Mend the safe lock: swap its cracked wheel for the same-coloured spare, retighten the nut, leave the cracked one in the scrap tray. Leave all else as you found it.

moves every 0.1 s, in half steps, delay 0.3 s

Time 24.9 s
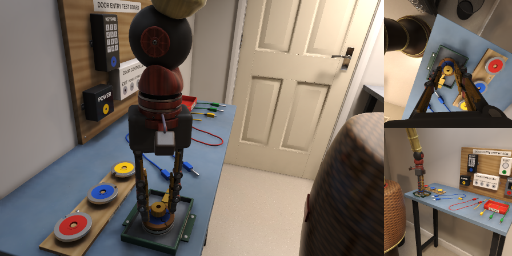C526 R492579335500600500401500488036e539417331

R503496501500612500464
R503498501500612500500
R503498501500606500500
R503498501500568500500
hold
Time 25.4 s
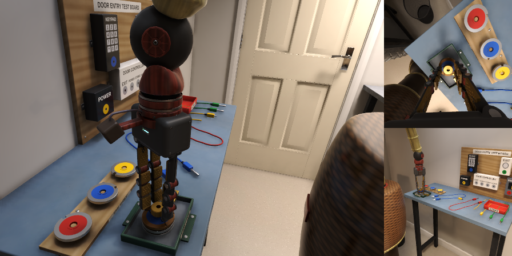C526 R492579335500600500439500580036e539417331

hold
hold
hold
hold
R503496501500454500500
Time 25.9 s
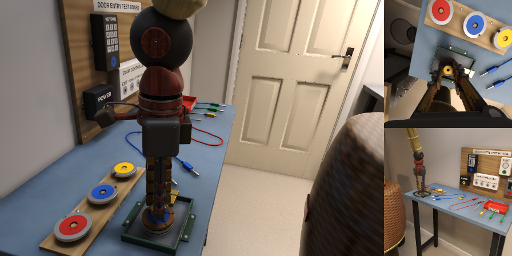C526 R492579335500600500486500599026e539417331

R503496501501408502500
R503496501501388502500
R503496501500388500500
R503496501500386500500
R503496501501386502500
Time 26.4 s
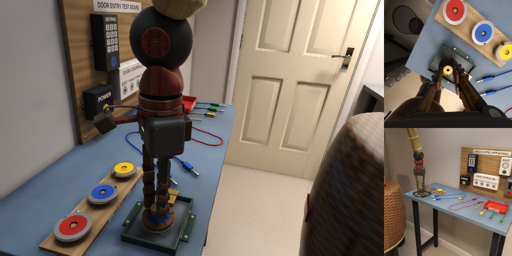C526 R492579335500600500455500589026e539417331

R503496501501386502500
R502496499500388500500
R502496499500388500500
R503496501500386500500
R503496501500386500500
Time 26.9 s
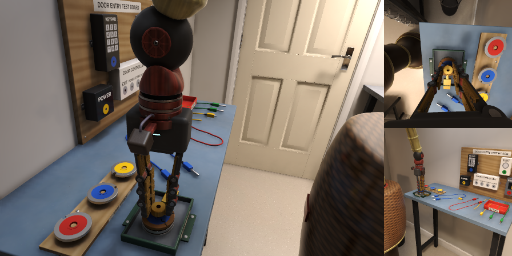C526 R492579335500600500400500506026e539417331

R503496501500388500500
R503496501500388500500
R503496501500386500500
R503496501500386500500
R504496500501386502500
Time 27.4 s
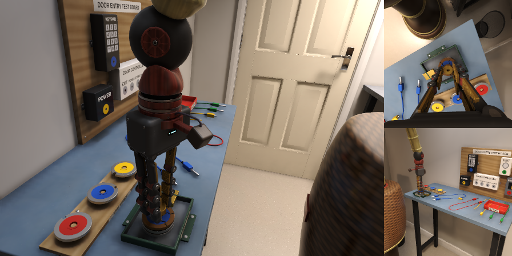C526 R491579335500600500444500417026e539417331

R504496500501386502500
R503496501500386500500
R503496501502388499500
R503496501500388500500
R503496501500386500500
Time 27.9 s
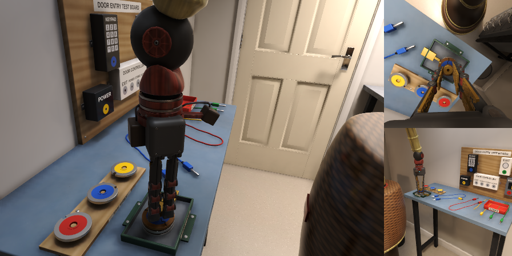C526 R491579335499600500544500410026e539417331

R503496501501386502500
R503496501501386502500
R503496501501386502500
R503496501501388502500
R503496501501388502500
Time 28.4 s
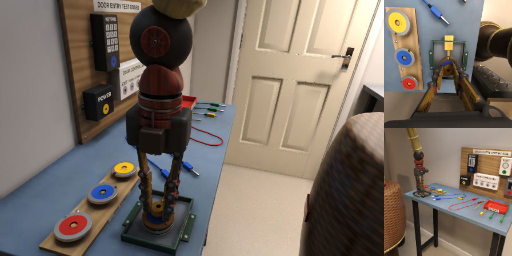C526 R491579335500600500600500493026e539417331

R503496501501386502500
R503496501501394502510
R503496501500434500500
R503496501500474500500
hold
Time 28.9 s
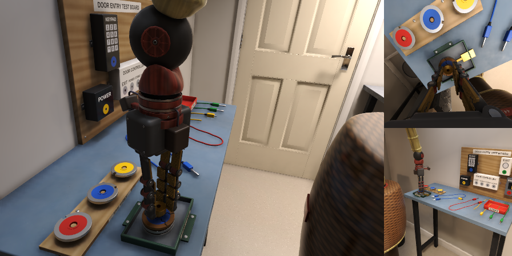C526 R492579335500600500556500583026e539417331

hold
hold
hold
hold
hold
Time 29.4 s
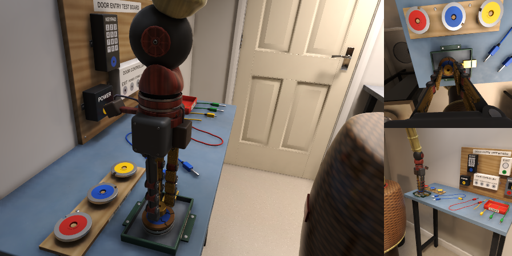C526 R492579335500600500529500596034e539417331

hold
R503496501500546500500
R503496501500592500500
R501496502500612500500
R501498502498612501500
R503498501498612501500
R504496503500612500500
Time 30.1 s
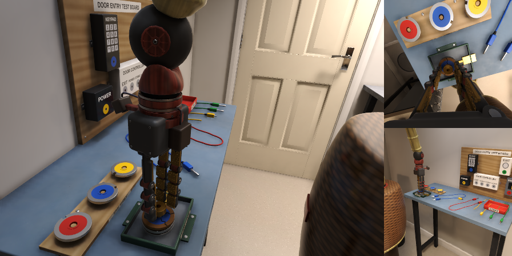C526 R492579335500600500558500581036e539417331

R503496501500612500500
R503496501500612500500
R503498501500612500500
R503496501500612500464
R503496501500612500500
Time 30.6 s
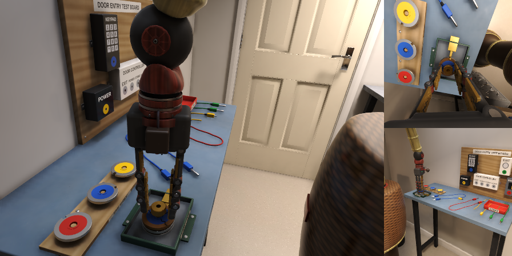C526 R491579335500600500600500491036e540417331

R503496501500604500500
R503498501500566500500
R503498501498526501500
hold
hold
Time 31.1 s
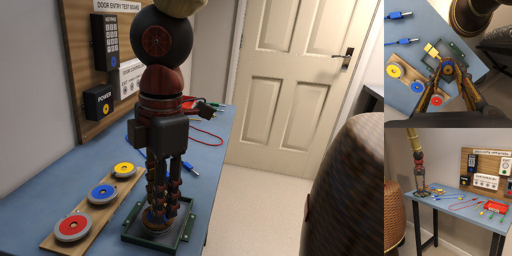C526 R492579335500600500546500411036e540416331

hold
hold
R503496501500454500500
R503494501500408500500
R503494501500388500500
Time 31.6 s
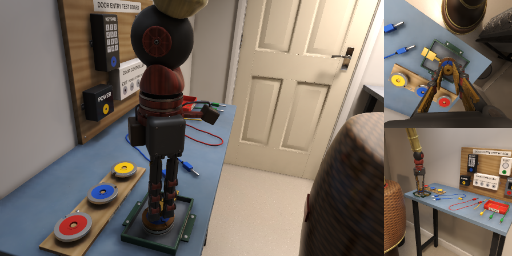C526 R491579335499600500535500406026e540417331

R503494501502388499500
R503494501502388499500
R503492501500388500500
R503492501500388500500
R504492503501388502500
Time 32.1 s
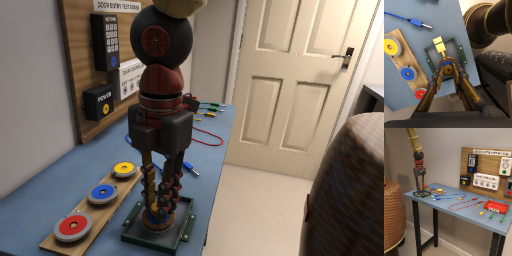C526 R491579335500600500589500454026e540417331

R504490503501388502500
R504490503501388502500
R504490503500386500500
R504490503500394500500
R503494501501434502500
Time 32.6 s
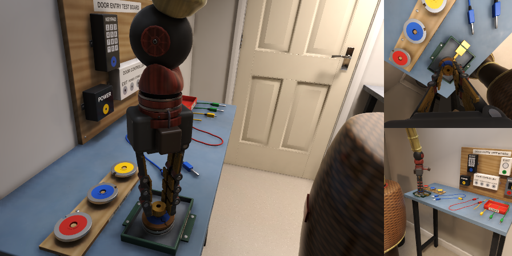C526 R491579335500600500585500553026e540417331

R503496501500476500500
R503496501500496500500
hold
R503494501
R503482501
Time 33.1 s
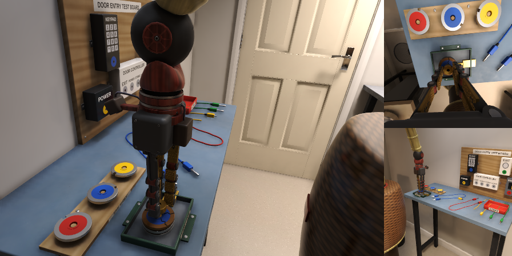C526 R492578335500600500530500595026e540416331

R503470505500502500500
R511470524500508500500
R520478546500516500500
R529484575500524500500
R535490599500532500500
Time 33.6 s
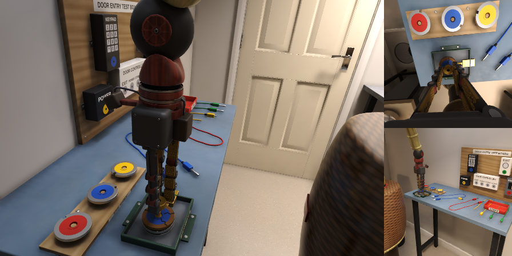C526 R491575335500600500530500595026e542414331

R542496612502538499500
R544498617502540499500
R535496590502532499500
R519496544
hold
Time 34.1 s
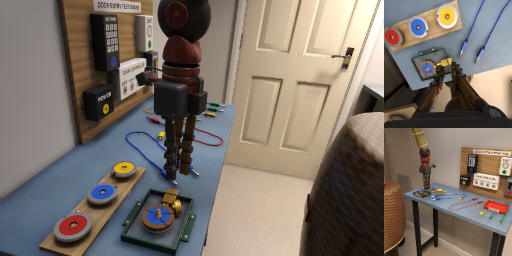C526 R499572356500600499552501585015e548411343

hold
R500498484500526500524
R503498471500556500500
R503496460500584500500
R501496452500600500500
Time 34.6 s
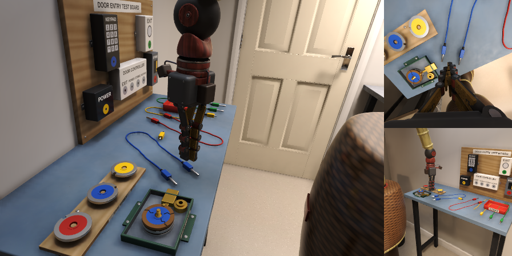C526 R504572368500600500563500577000e550411349

R501500447500610500500
R501504447499612498500
R501512452497612499500
R501522459498606501500
R503530471498586501500
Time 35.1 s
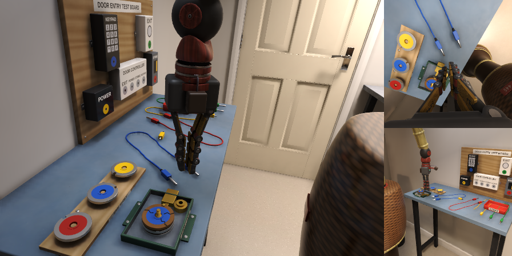C526 R503572357500600500599500512010e550410342

R503530485498560501500
R503520496500530500500
R503508501500510500500
hold
hold
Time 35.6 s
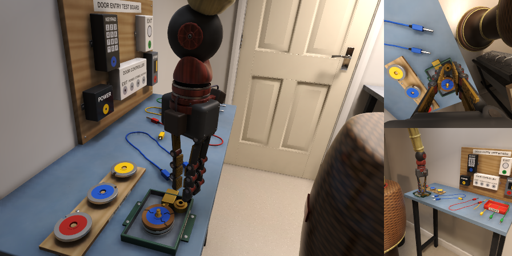C526 R503579347500600500576500435024e545414338

hold
hold
R501506502
R501512502
R503514501
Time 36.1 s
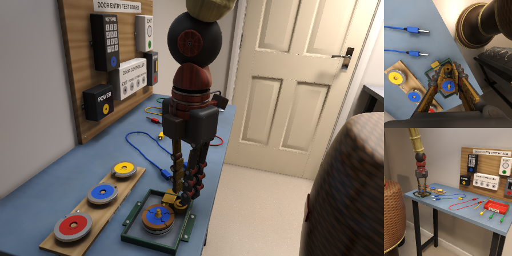C526 R503580347500600500573500431024e544415338

R503512501
R504510500
R503504501
R503500501
hold
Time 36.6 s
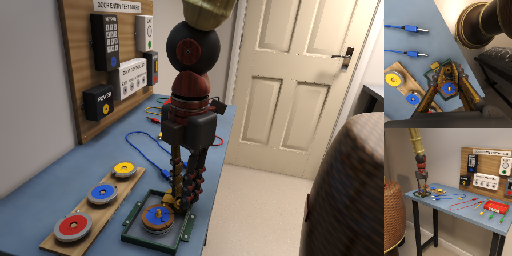C526 R503583347500600500573500431024e542417339

R503498501
hold
hold
R501496502500500500476
hold
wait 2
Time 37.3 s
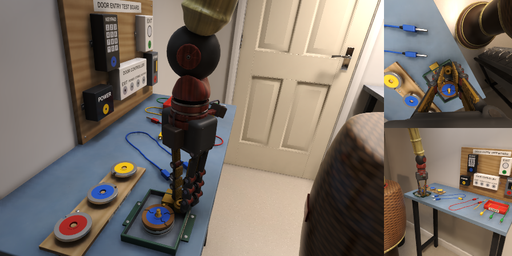C526 R503585347500600500573500431024e541418339

hold
hold
hold
hold
hold
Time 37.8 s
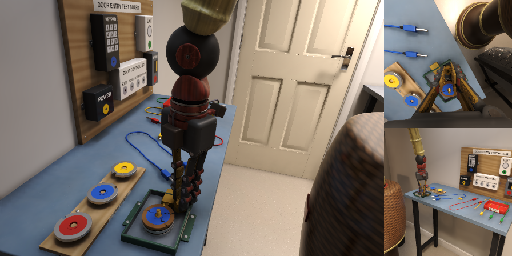C526 R503585347500600500573500431016e541418339

hold
hold
hold
R504496500500500500523
R504494500
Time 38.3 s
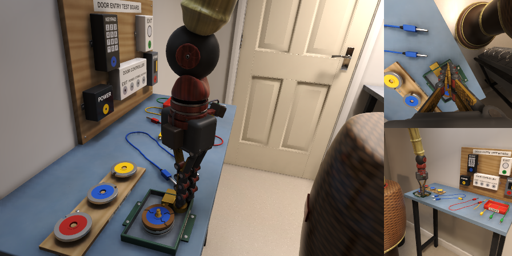C526 R503585347500600500573500431000e541418339

R504494500
hold
R503500501
R503504501
R503506501
R503508501
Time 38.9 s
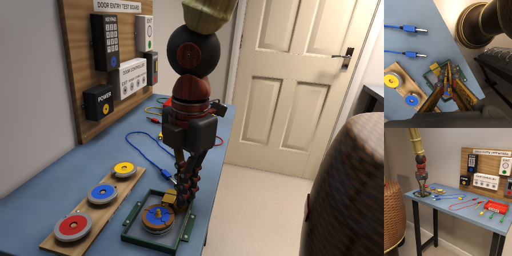C526 R503584347500600500573500431004e541418339

hold
hold
R503498501
R503490501
R503488501
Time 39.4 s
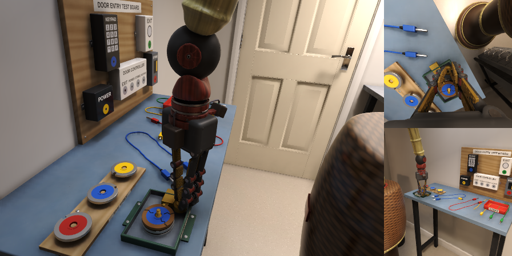C526 R503585347500600500573500431022e541418339

hold
R504496500
R503502501
R503506501
R503506501
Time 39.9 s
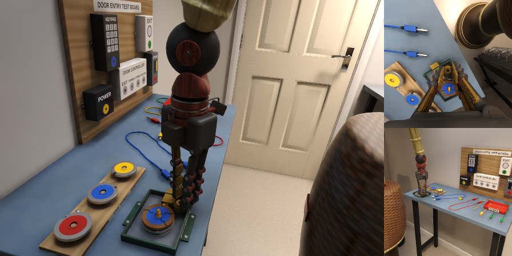C526 R503583347500600500573500431023e542417339

R503502501
R503500501
hold
hold
R503500501499500503490
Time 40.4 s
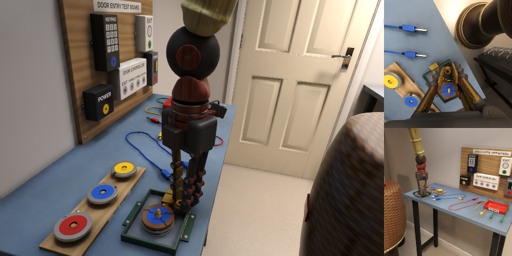C526 R503585347501600500573500431023e541418339

hold
R501500502500500500500
hold
R501500502500500500494
hold
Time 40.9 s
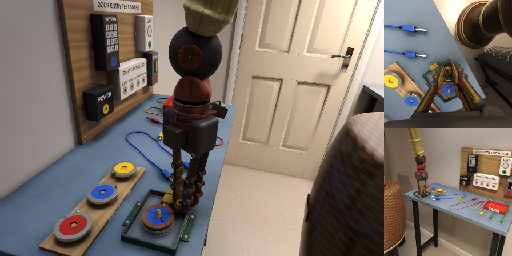C526 R503585347499600500573500431023e541418339

hold
R503498501501500502497
hold
hold
hold
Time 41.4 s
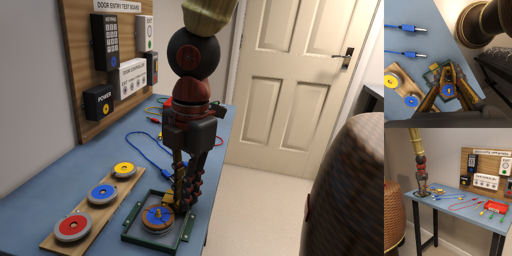C526 R503585347500600500573500431016e541419339

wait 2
R503492501
R503486501
R501478502
R503474501
R503474501
